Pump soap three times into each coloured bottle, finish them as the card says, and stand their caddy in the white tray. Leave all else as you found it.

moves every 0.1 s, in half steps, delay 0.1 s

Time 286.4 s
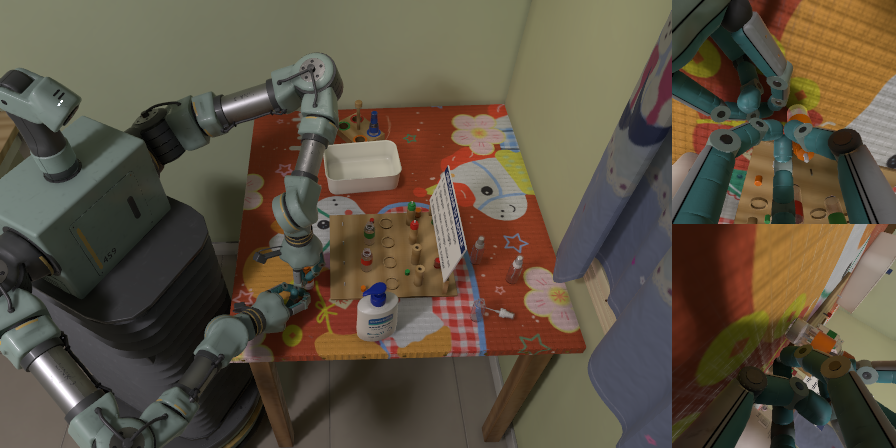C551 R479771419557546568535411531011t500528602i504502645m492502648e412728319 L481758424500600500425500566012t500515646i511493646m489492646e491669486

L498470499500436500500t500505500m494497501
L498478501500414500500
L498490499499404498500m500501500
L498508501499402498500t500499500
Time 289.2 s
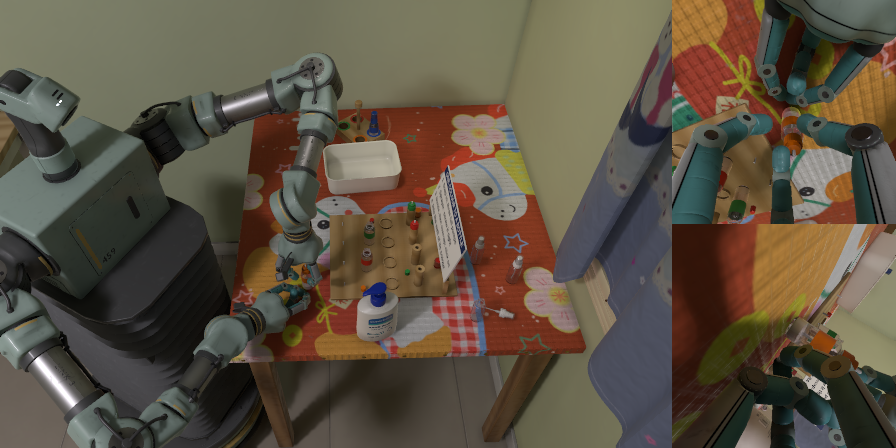C551 R479771418557546568535411531011t500528602i504502645m492502648e412728319 L482754423502600501401502485029t500522646i518490647m480486647e491670487

Ri512507499m489508499
Ri515508501m487508500 Lm484504504
Ri516509502m486508500 L492520507499500504500m484504504
Lm485504504
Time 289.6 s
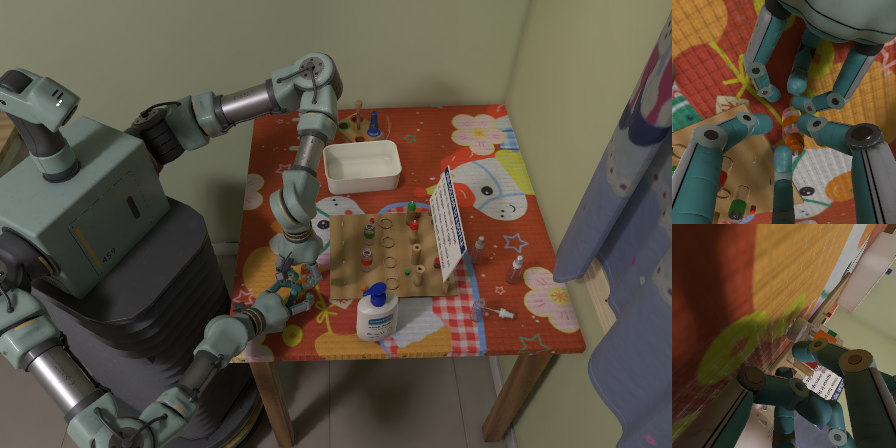C551 R479771418557546568535411531033t500528602i519511645m480512646e412728319 L482754423502600501401502485028t500522646i518490647m480488647e491670487

hold
hold
Lm486503504
hold
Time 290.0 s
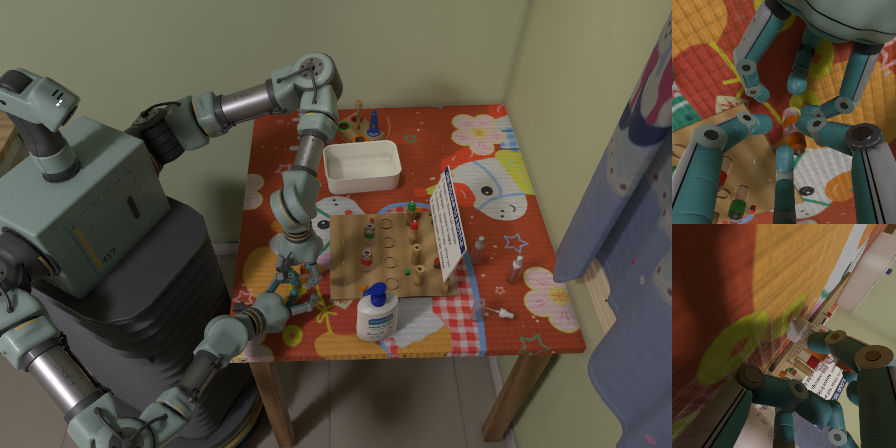C551 R479771418557546568535411531047t500528602i529517647m471517647e412728319 L482754423502600501401502485028t500522646i518490647m480489647e491670487

Lm487502504
hold
hold
Lm487501504
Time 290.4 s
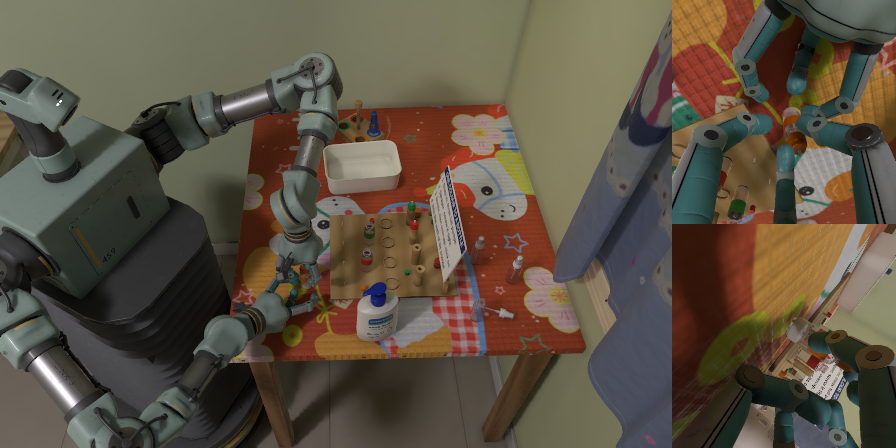C551 R479771418557546568535411531047t500528602i529517647m471517647e412728319 L482754423502600501401502485027t500522646i518490647m480490647e491670487

L492520507m488501504
Lm488500504
hold
R499498502 Lm488500505
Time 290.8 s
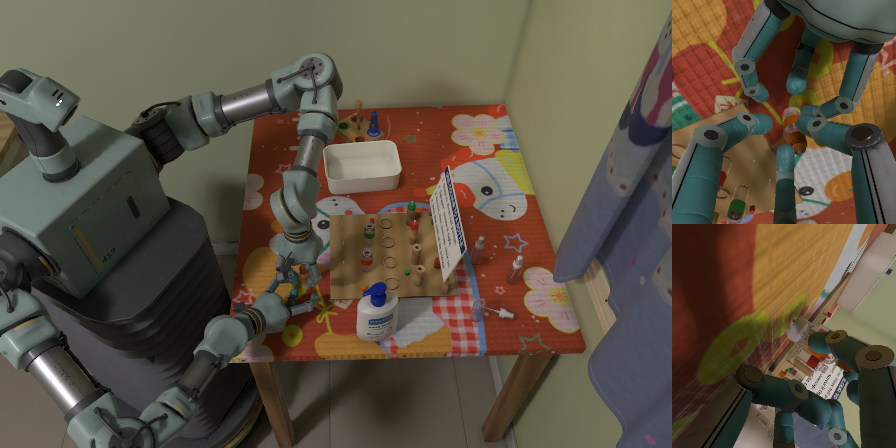C551 R479771418557546568535411531048t500528602i529517647m471517647e412728319 L482754423501600501401502485027t500522646i518490647m480490646e491670487

hold
Lm488499505
hold
hold
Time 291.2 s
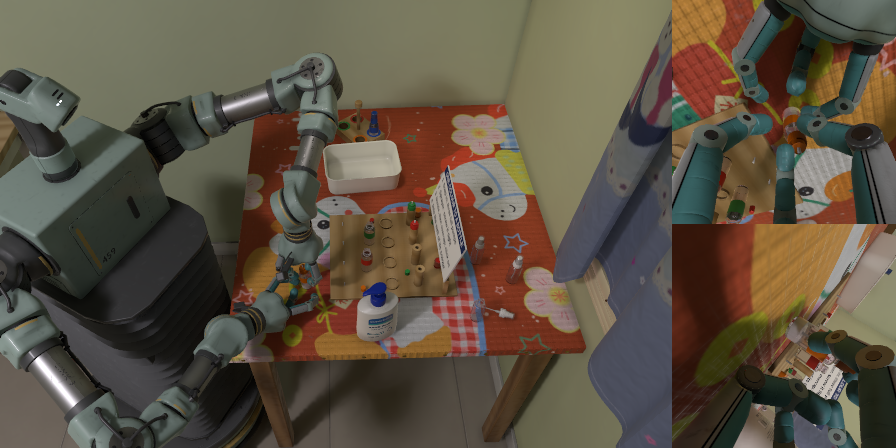C551 R479771419557546568535411531047t500528602i529517647m471517647e412728319 L482754423501600501401502485026t500522646i518490647m481491646e491671487

Lm487498505
hold
Lm487498505
R502498508499494498500e504502505 Lm487498505
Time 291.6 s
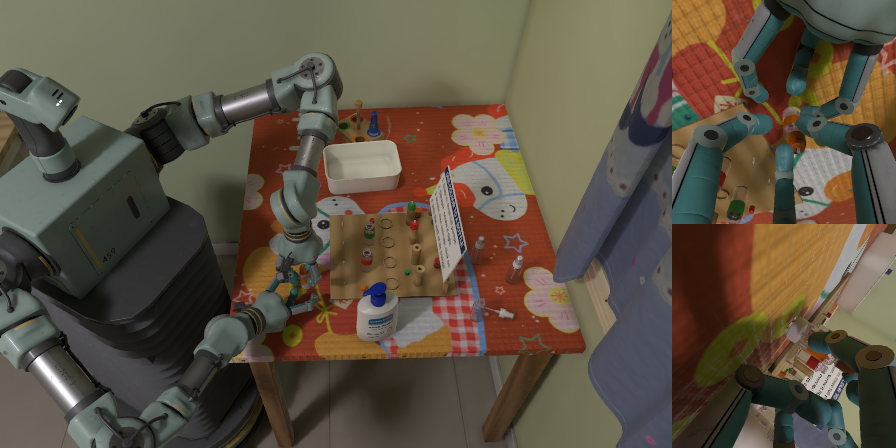C551 R479771419557546568535411531048t500528602i529517647m471517647e412728319 L482754423501600501401502485027t500522646i518490647m481490646e491671487

R505500517501486496500e512496511
R508500527502478491500e521486514
R509500531502474491500e533472519
R510500533501474489500e539466524 L493514504m488500505
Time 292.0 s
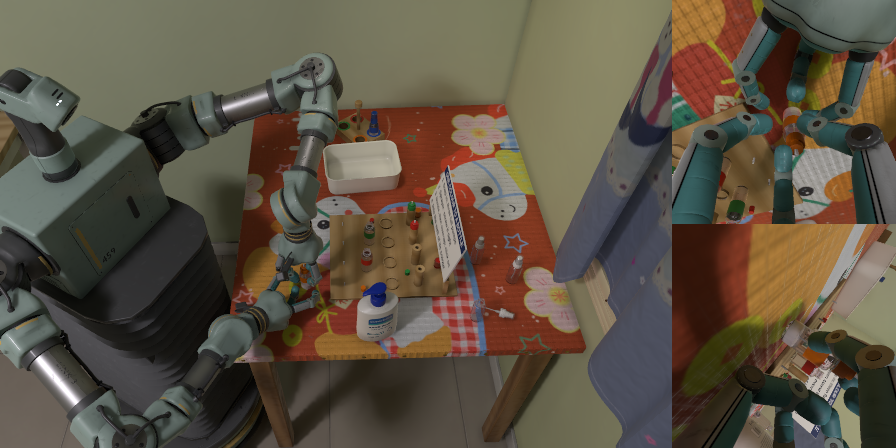C551 R480771422553544573529410533048t500528602i529516647m470517647e415727321 L482754423501600501401501485028t500522646i518490647m480488647e491671487

R509500531501476489500i500501500 L496508501
R506500521502484493500i499502500 L498502499m489499505
Ri499502500 L498498499
R499498504 L498494499m491498503
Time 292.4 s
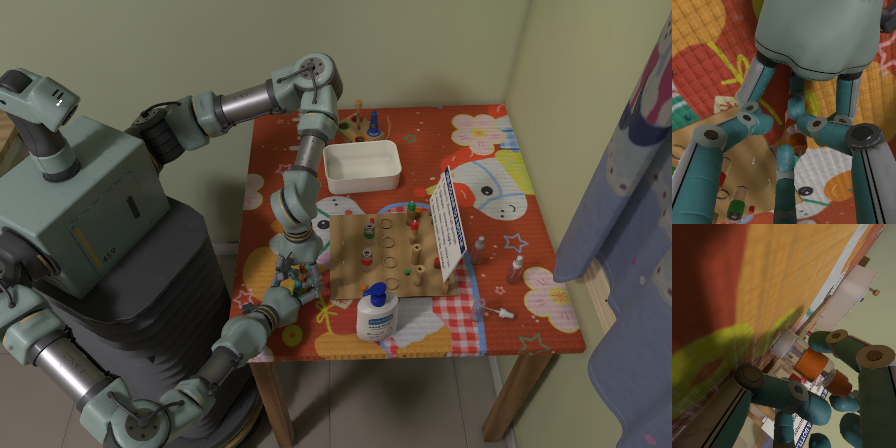C551 R481772426546541579521409535048t500528602i530517647m470517647e419723324 L482754423501600501401501485028t500522646i518490647m479490648e491670487

Ri500499500 L498492499m493497502
L499482498m496498501
Ri499498500 L500470500m500499500
L498468509m506500497
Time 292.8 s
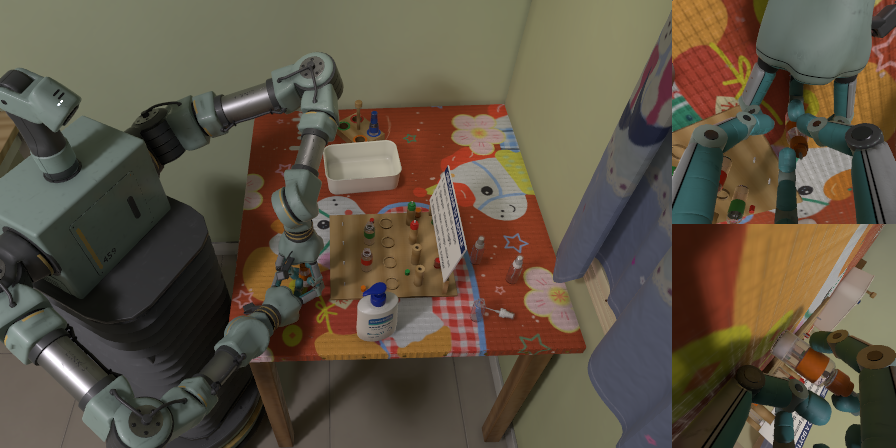C551 R481772427545541580520409535048t500528602i530517647m470517647e420722324 L482752422500600501401500485033t500522646i518490647m472488651e491669488

Ri499500500 L494474523m508501496
Ri500501500 L493486533m508501496
L495496537
L496500528
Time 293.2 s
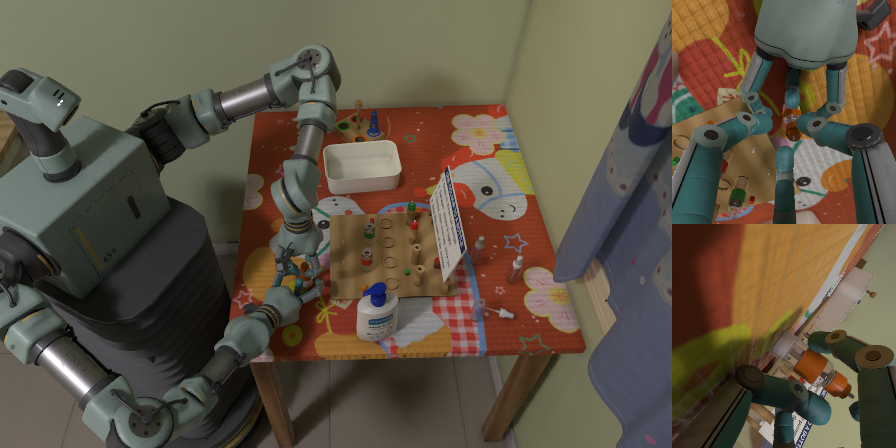C551 R481772427545541580520409535047t500528602i529517647m470517647e420722324 L482749426500600500401500485028t500522646i518490647m480489647e489668493

hold
L497500505
hold
hold
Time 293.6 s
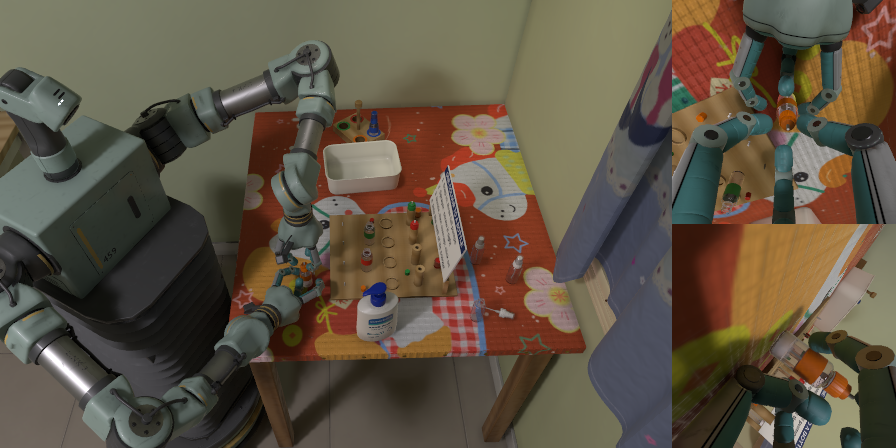C551 R481772427545541580520409535048t500528602i529517647m470517647e420723324 L482749429500600500401500485027t500522646i518490647m481489646e489668495

hold
hold
hold
R496496499
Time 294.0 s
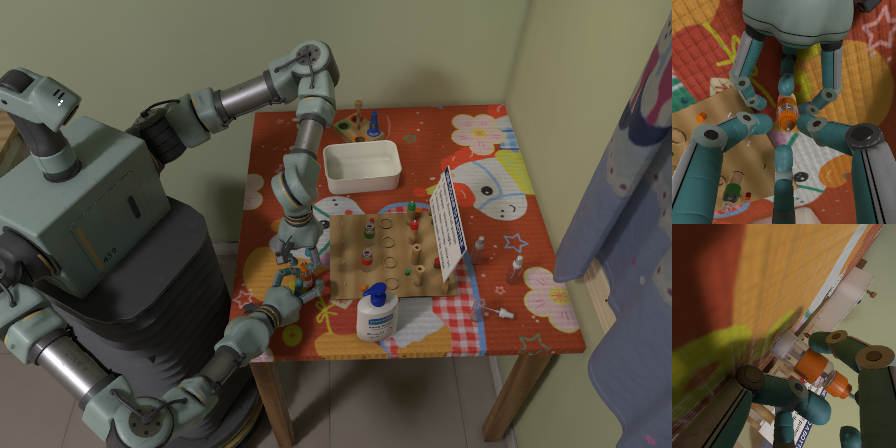C551 R481772427545541580520409535048t500528602i529517647m470517647e420723324 L482749429500600500401500485027t500522646i518490647m481489646e489668495

hold
hold
hold
hold
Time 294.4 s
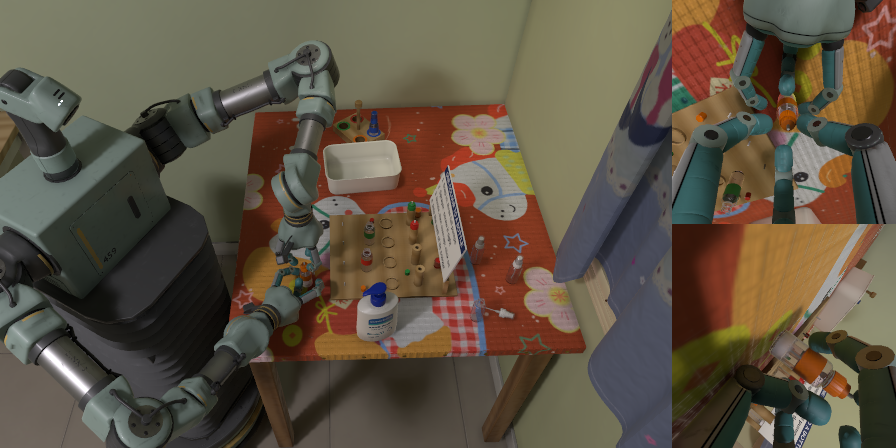C551 R481772427545541580520409535048t500528602i529517647m470517647e420722324 L482749429500600500401500485027t500522646i518490647m481489646e489668495

hold
hold
hold
hold
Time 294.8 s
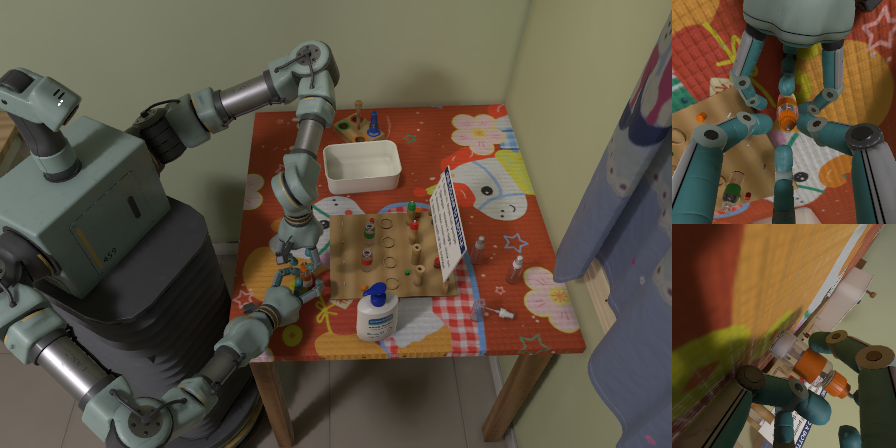C551 R481772427545541580520409535048t500528602i529517647m470517647e420722324 L482749429500600500401500485027t500522646i518490647m481489646e489668495

R494498506499500498500 L495498506
R491498511 L493498512
R491498511 L493498512
hold
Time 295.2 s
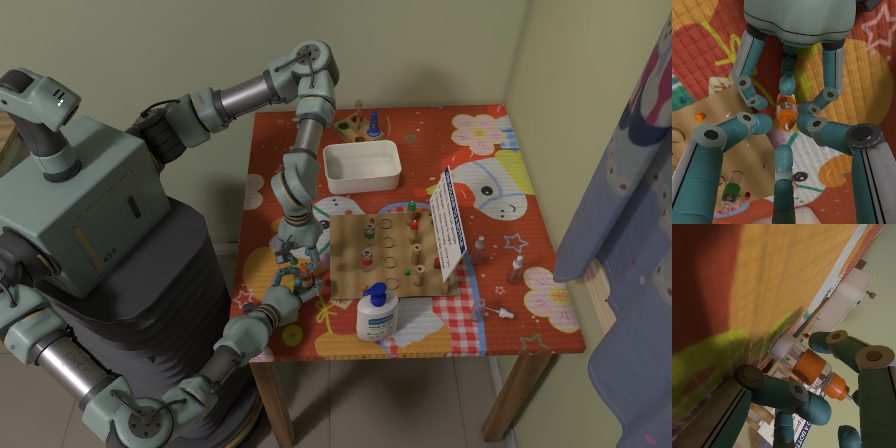C551 R480772428545541579520409535048t500528602i529517647m470517647e419724325 L481749430500600500401500485027t500522646i518490647m481489646e489668497

hold
hold
hold
Ri495497500m505497500
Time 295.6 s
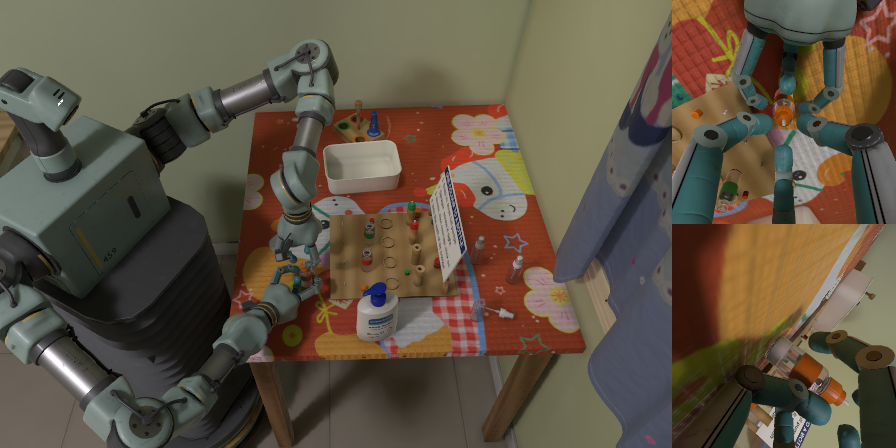C551 R480772428545541579520409535048t500528602i529517647m470517647e419724325 L481749431500600500401500485027t500522646i518490647m481489646e489668497

Ri488493502m511494502
Rm512494502
Ri487492500m513493501
Ri487492498m514492498
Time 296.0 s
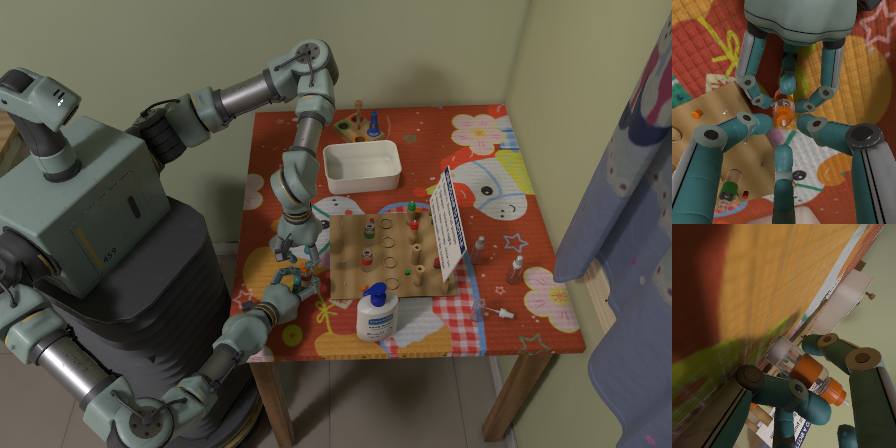C551 R480772428545541579520409535036t500528602i521513649m478513648e419724325 L481749431500600500401500485027t500522646i518490647m481489646e489668497

Ri483490496m516491497
Ri482490495m518491495
Ri481491493m519492494
hold
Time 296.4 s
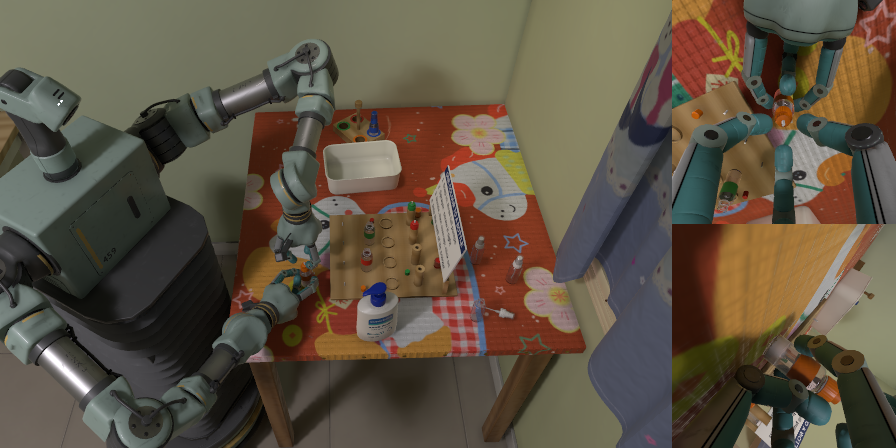C551 R480771428545540580519408535030t500528602i518508651m481509651e419724325 L481749431500600500401500485027t500522646i518490647m481489646e489668497

Ri481493493
hold
hold
hold
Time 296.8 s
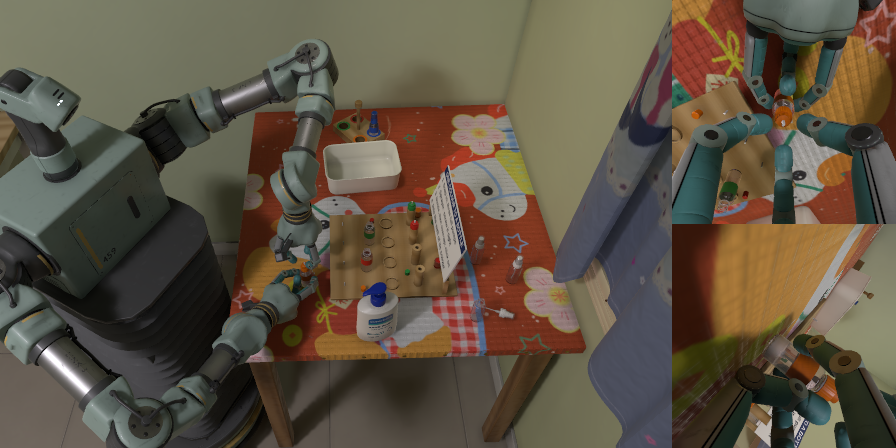C551 R480771428545540580519408535030t500528602i518508651m481508651e419724324 L481749431500600500401500485027t500522646i518490647m481489646e489668497

L498516501
L498532499
L498542499
L498538499
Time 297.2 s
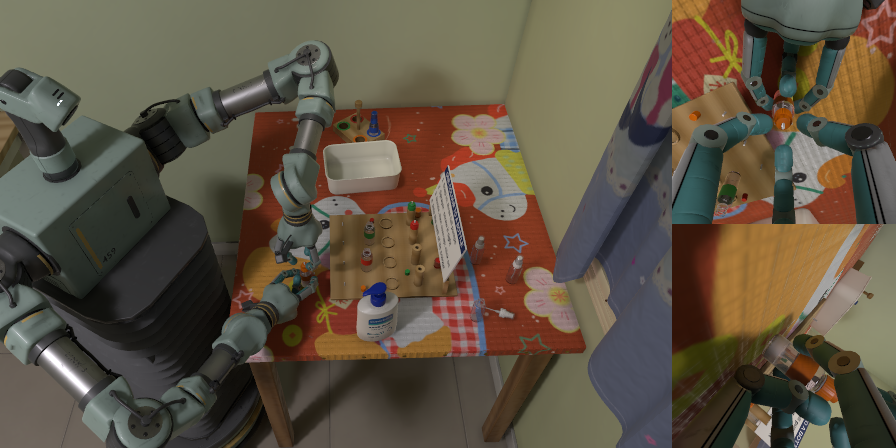C551 R480771428545540580519408535030t500528602i518508652m481508651e419724324 L481753431500600500401500485027t500522646i518490647m481489646e490671496

L498524501
hold
hold
hold
